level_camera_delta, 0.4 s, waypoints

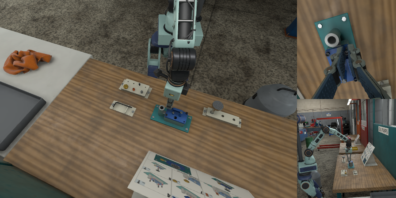R 103 590 330, 0 100 1, 37 -1 93, 8. Base. Camera 681, 1 85 52, 100 -1 0

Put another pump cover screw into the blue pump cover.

R499511500500501501492
